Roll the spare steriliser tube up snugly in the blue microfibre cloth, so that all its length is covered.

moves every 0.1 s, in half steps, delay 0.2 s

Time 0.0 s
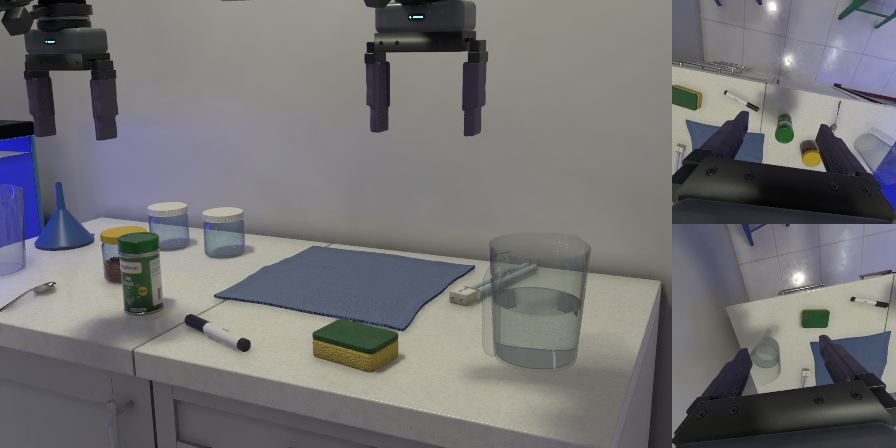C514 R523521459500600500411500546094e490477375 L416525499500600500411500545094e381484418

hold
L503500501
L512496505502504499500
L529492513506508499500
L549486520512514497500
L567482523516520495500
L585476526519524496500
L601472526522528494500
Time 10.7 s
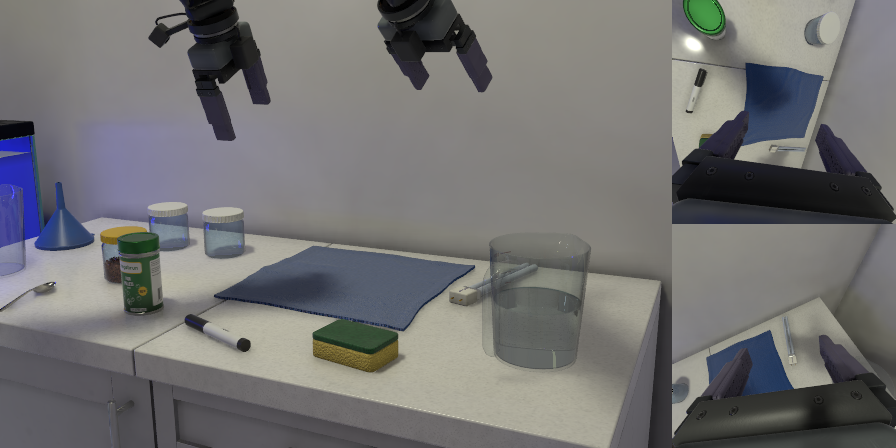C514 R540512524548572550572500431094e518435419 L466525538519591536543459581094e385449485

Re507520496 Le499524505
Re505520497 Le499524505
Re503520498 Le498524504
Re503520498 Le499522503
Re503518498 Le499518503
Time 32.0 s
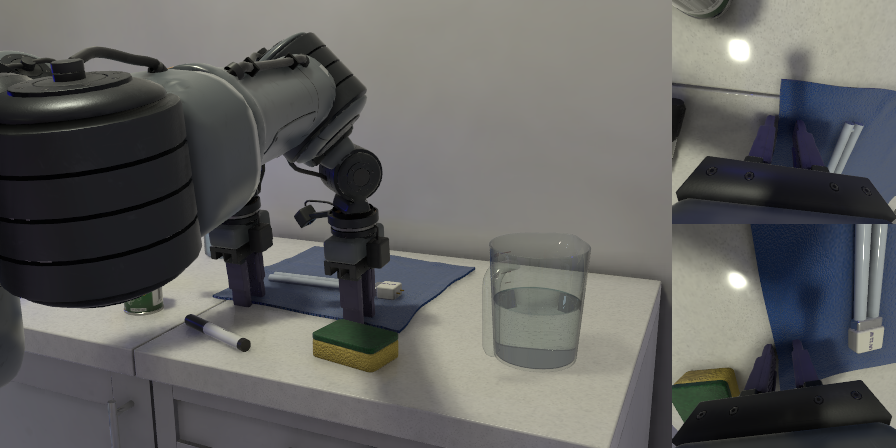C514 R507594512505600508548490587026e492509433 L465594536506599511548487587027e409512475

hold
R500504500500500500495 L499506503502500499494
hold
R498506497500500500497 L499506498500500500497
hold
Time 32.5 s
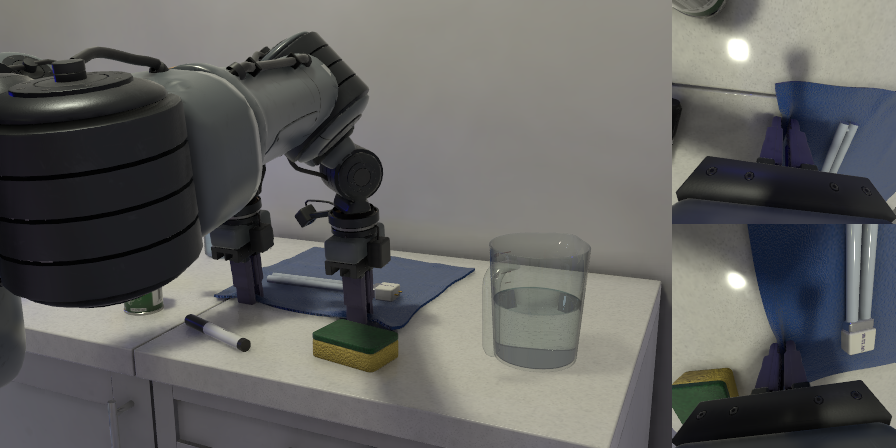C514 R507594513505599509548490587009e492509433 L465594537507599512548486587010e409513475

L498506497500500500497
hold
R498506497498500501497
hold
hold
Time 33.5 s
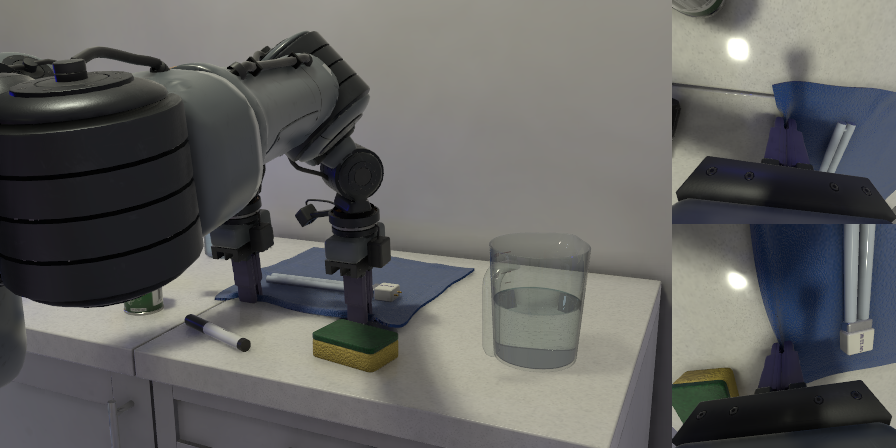C514 R506594512504600508548491587004e492509433 L465594536506599511548488587004e409513475

R477472458 L473472458491500505500
R489464477 L489468477
R504464502502500499500 L504468502500500500500e502478496
R517462529505500497500 L513468527505500497500e526486480
R527470549509500495500 L524472544510500494500e530500480
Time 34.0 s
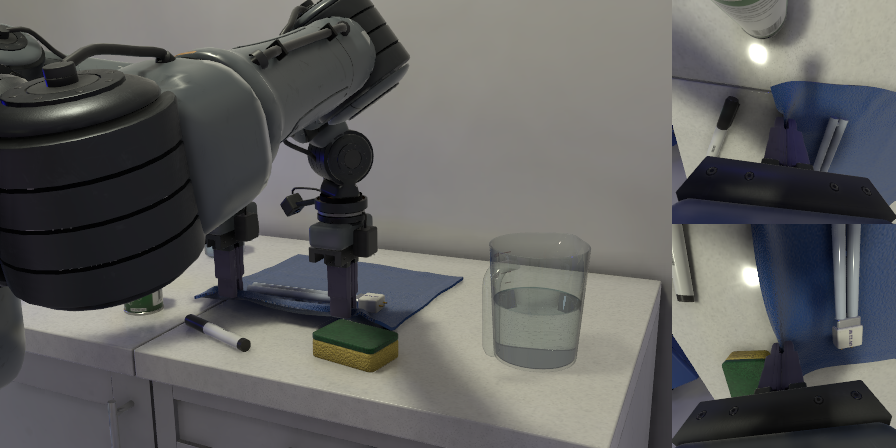C514 R501587501500600501548499588005e501499428 L459587526501600501548499588004e402503480

R531482561514500492500 L529482553517500493500e526508485
R532496562519500489500 L529496553520500491500e514512492
R533510560524500486500 L529508553522500487500e496518505
R531518556524500486500 L528516551522500487500e488514512
R526524548522500490500 L524518544521500488500e486516511
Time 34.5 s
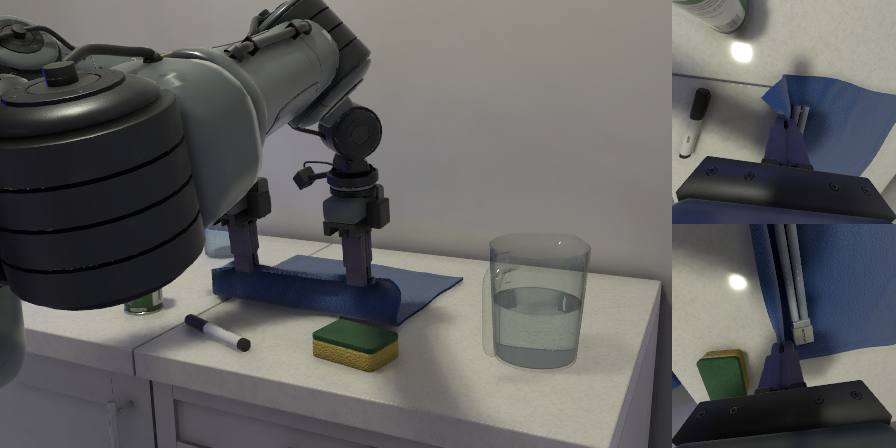C514 R508581514506599511548487587005e492502432 L465582537506599512548486587004e408503475

R520528537520500491500 L520522537520500491500e487518510
R516528528516500491500 L518524534517500490500
R511530519510500494500 L514528524512500493500
R504532511 L506530515507500496500
R501536497498500501500 L500530504500500500500
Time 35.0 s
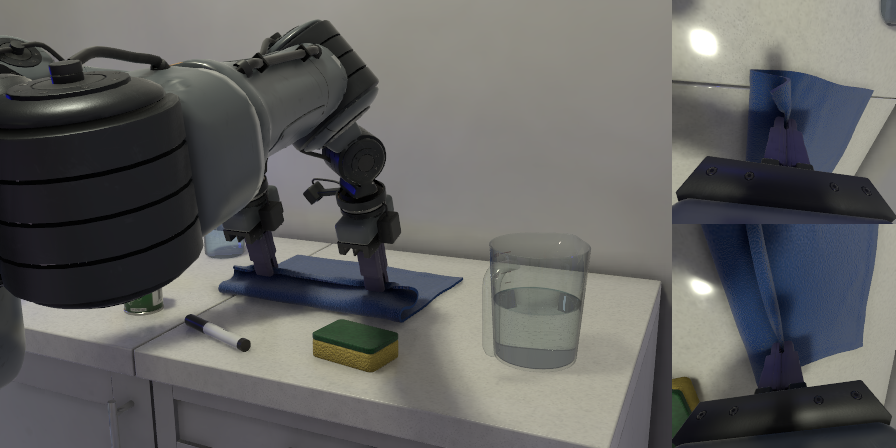C514 R514587526516594529545467583004e494507432 L472587548517594530546466582004e405508478

R493536483490500506500 L492522491491500505500
R485518474486500508500 L488510475486500508500
R477518460483500507500 L480504463484500509500
R469514447480500509500 L471504447481500511500
R460512433474500515500 L463502433476500514500
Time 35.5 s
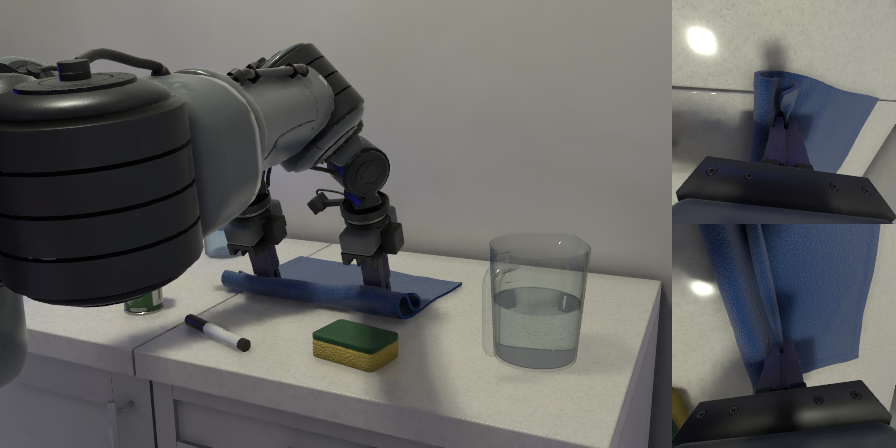C514 R514591526514595527546470584004e491512433 L472592549515595527546469583004e410514475

R468508442478500513516 L468500445478500513516
R483506468 L485498471
R496504489 L497500490
hold
hold
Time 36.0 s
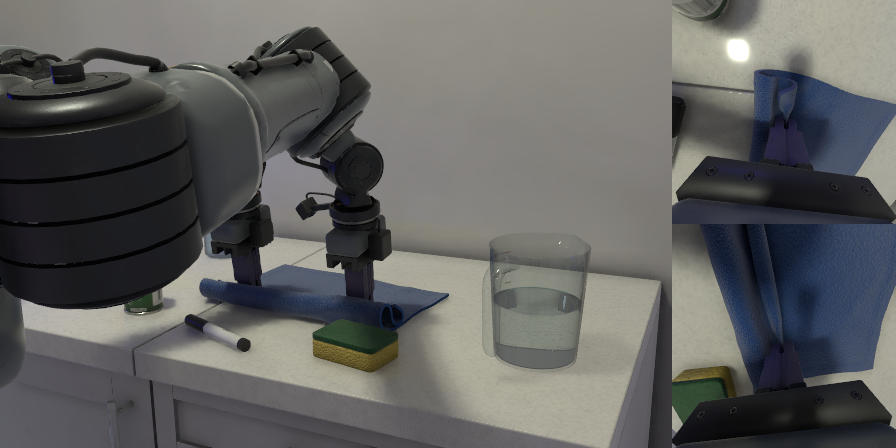C514 R507592514506599511548487587004e493508432 L465592537506599512548487587004e409511476

R497504495497500499500
hold
hold
hold
hold
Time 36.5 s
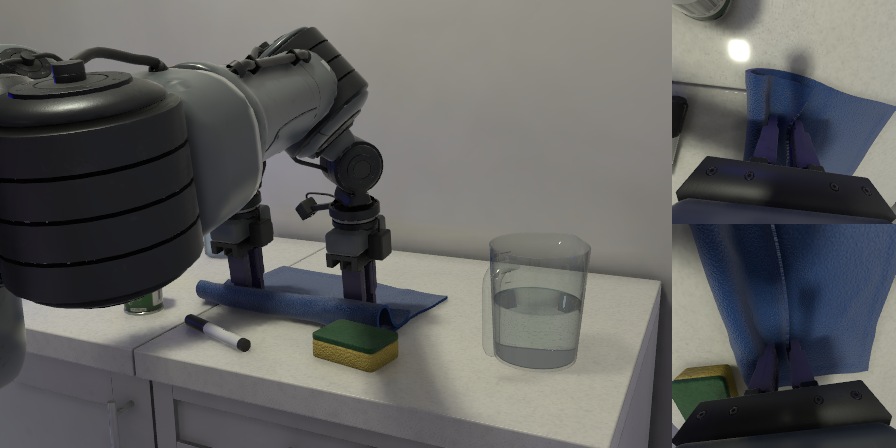C514 R507591514506599510548488587020e492508433 L465592536506599512548487587020e409511476

hold
hold
L499502498
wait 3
R500482500 L501478502
R502460503501504502512e494486501 L501458506500504500512
R506458510510524501500 L504456514510522501500
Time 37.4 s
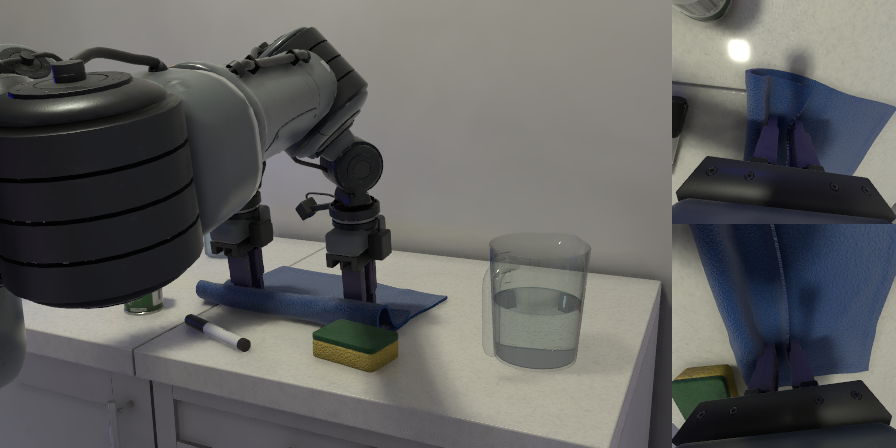C514 R507592514506599510548488587020e492508433 L465592536506599512548487587020e408510476

R511466510522544501500 L503464521522542501500
R517468509527556503500 L505468527527556503500
R519468509529560502500 L506472534527562503500
R524474509529562502500 L506476538527562503500
R527478510530562503500 L507480543529562502500
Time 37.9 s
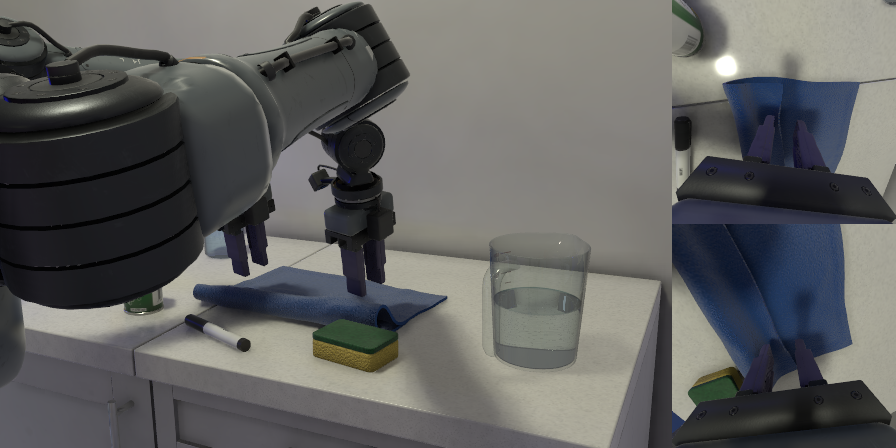C514 R510582516509597521571479567032e503502428 L466582541510597522571477567032e402501479

R529484511530562503500 L512484544530562503500
R530490512532562502500 L516490544530560503500e470500513
R531498521536558506500 L522496545535558507500e481514511
R534506531542554512500 L525504550541554511500e493524509
R540516541544550516500 L531516553545550513500e500536504
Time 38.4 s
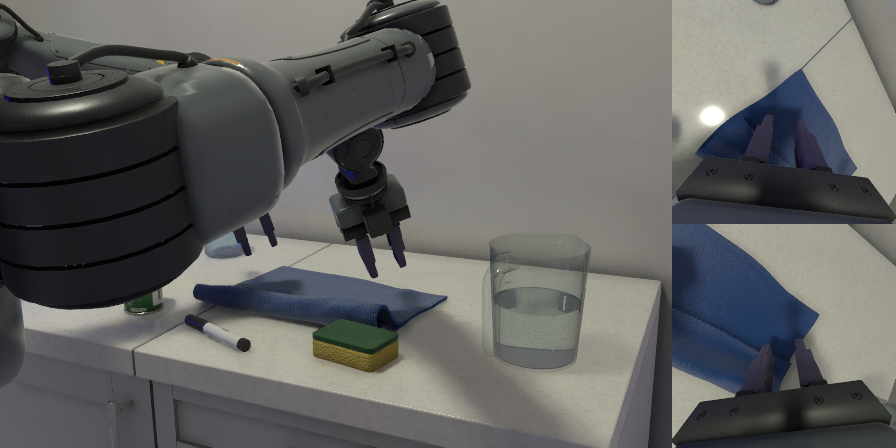C514 R517576519525589538595469508032e515502421 L469577552525589538595470508032e392496483

R546526550546548515500 L534526559548550514500e509550504
R549534559546550515500 L540534564548550514500e520568498
R548536562543546514500 L539536563544544511500e528578493
R531524540527528507500 L524524537527528507500e517552493
L507508512e503518498
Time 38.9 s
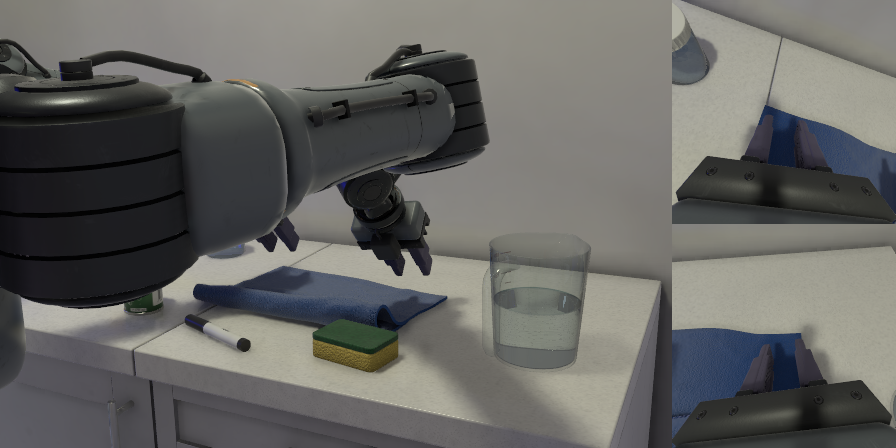C514 R529581531539573557587491452032e518514420 L478582568539573557587491452032e394508484

Le500502500
L500502500
R499500503 L499500503
R487512517500500500500 L489512520500500500500
R476524530500502500500 L481524534500502500500
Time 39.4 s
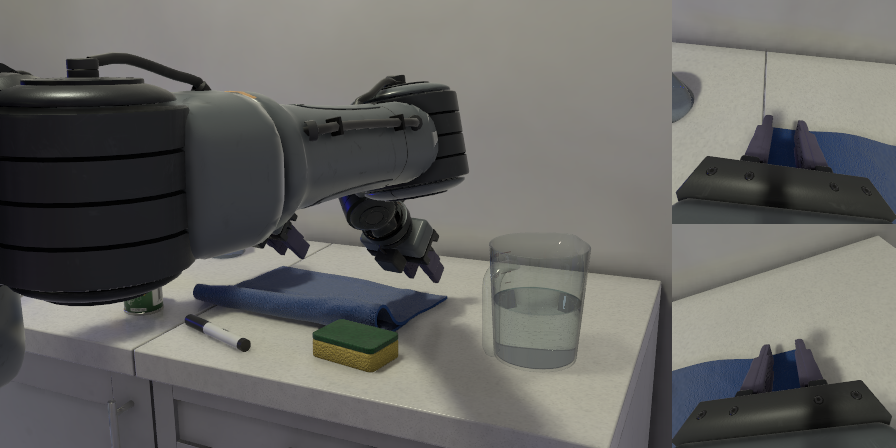C514 R533584536544567560581500441032e515518422 L481585573544567560581500441032e397515483

R476528526 L481528530
R488524514 L489524516
R499520503503502498500 L499522503503502498500
R500518500505502497494 L502518499505502497494
R497512502503500498500 L500510500503500498500
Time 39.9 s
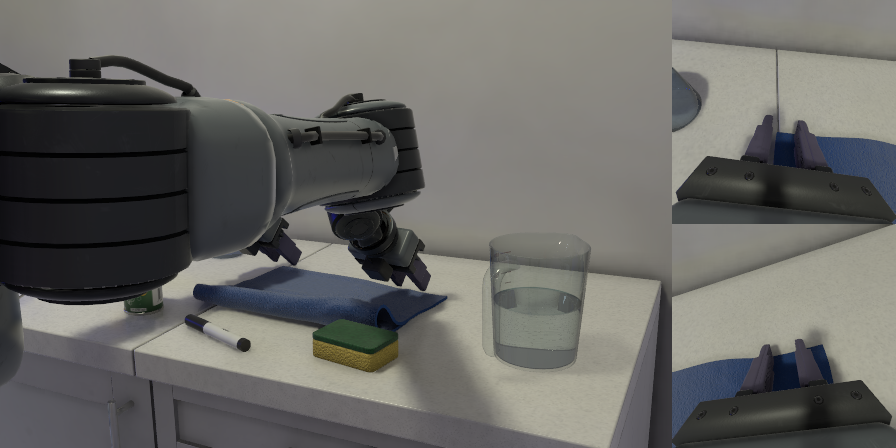C514 R529589541544567560580500441032e505523427 L477589579544567559580500440032e400523480

R493506504 L502508496
R490506503 L507508491
R487506505498500501494 L507508489499500503494
R485506506 L511508487
R486506504500500500494 L509508488498500501494
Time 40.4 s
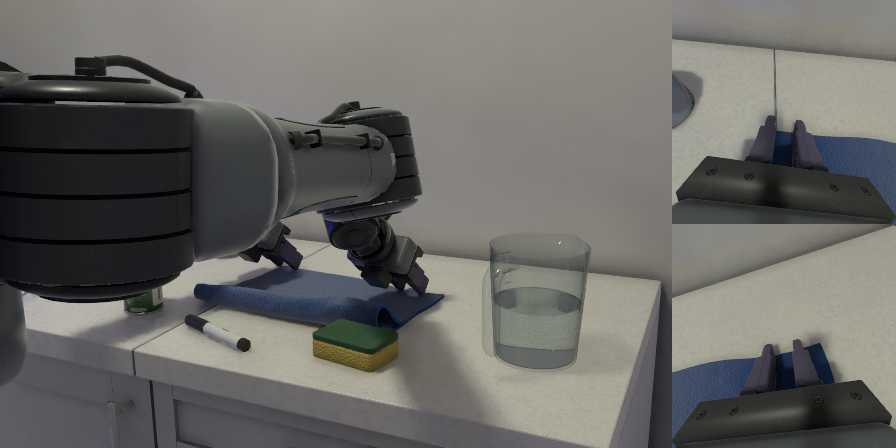C514 R529591542546565561580500440026e505524427 L478592579546564561580500440026e399524481

R489506502 L507508489
R493506500499498503495 L502508492498500501495
L502508492
R496506498498500501497 L499508494498500501497
hold
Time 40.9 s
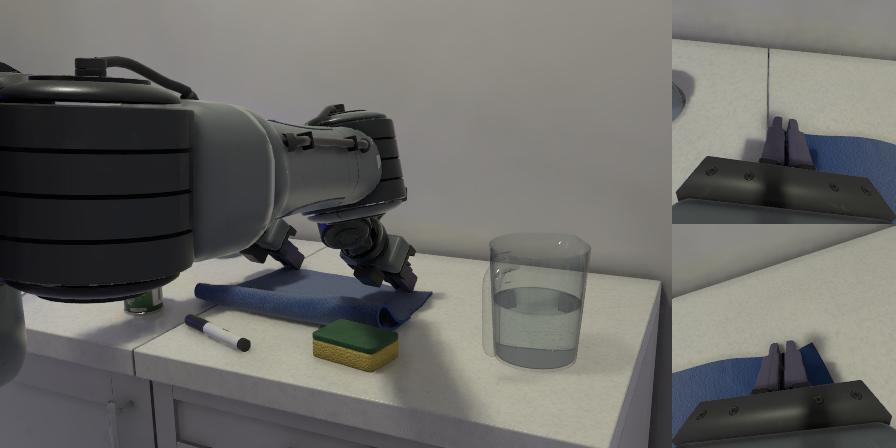C514 R526591544546564561580500440010e502525429 L481592577546565561580500440008e401525480

R496506498498500501497
hold
L497508495499500503497
R499502498 L497504495
R501486502500500500500 L500488500500500500500
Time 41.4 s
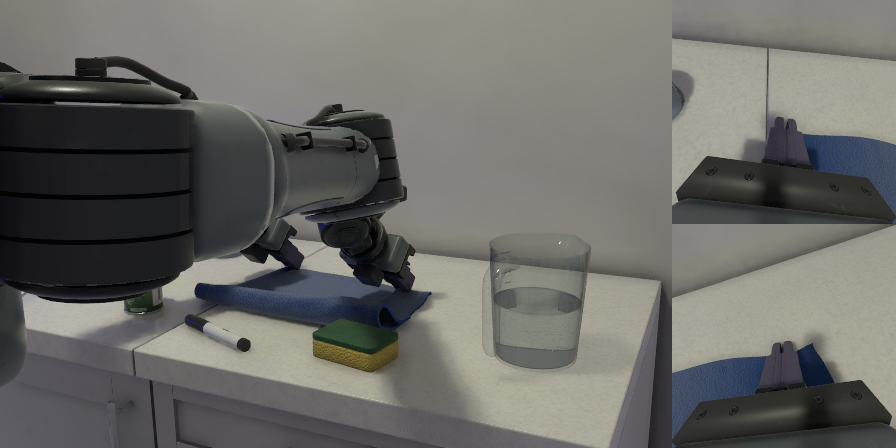C514 R526591544546565561580500440003e501525429 L481592577546565561580500440004e401525480

R504464507502500499504 L503466505502500499504
R510444513505500497500 L510444513505500497500
R513432518507500496500 L513432518507500496500
R514426520508500493500 L514426520508500493500
R513428518508500493500 L513426518508500493500
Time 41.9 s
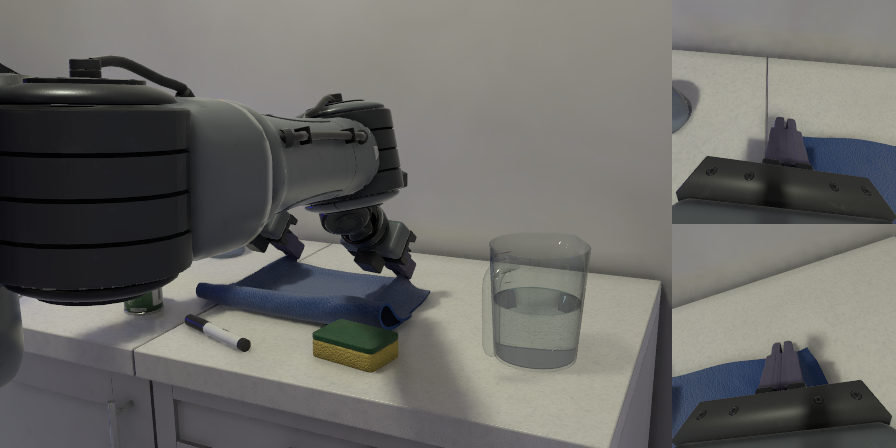C514 R527584545547563562580500440004e502522429 L482585578547563562580500440003e400521481

R503440505502500499500 L503440505502500499500
R492458486494500506500 L493458488492500507500
R472472461484500512500 L470472462484498512500e458444520
R454482437477500516500 L453482435477500516500e437430528
R442492425469500523500 L442490425469500523500
